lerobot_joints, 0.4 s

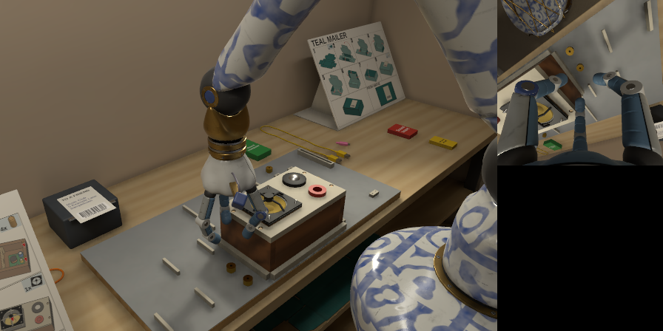R joints -37 29 -17 117 13 36 -19, 434 155 120, 0 0 -100, 87 50 0, 46, tips 0 -30 147, 27 15 147, -27 16 147. Torso joints 593. Base. Camera -30 545 584, 64 -60 -49, -68 -73 0
{"j1.pos": -36.9, "j2.pos": 28.6, "j3.pos": -17.1, "j4.pos": 117.1, "j5.pos": 13.4, "j6.pos": 36.3, "j7.pos": -19.0, "grip.pos": 32, "thumb_x.pos": 0.0, "thumb_y.pos": -30.4, "thumb_z.pos": 146.8, "index_x.pos": 27.1, "index_y.pos": 15.4, "index_z.pos": 146.6, "middle_x.pos": -27.0, "middle_y.pos": 15.6, "middle_z.pos": 146.8, "t1.pos": 592.7, "forward.pos": 0.0, "left.pos": 0.0, "turn_left.pos": 0.0}

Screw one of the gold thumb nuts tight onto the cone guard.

{"j1.pos": -36.9, "j2.pos": 31.8, "j3.pos": -17.1, "j4.pos": 117.6, "j5.pos": 16.3, "j6.pos": 32.8, "j7.pos": -21.4, "grip.pos": 22, "thumb_x.pos": 0.0, "thumb_y.pos": -22.4, "thumb_z.pos": 146.8, "index_x.pos": 21.0, "index_y.pos": 12.3, "index_z.pos": 146.6, "middle_x.pos": -19.1, "middle_y.pos": 10.9, "middle_z.pos": 146.9, "t1.pos": 592.3, "forward.pos": 0.0, "left.pos": -0.1, "turn_left.pos": 0.0}
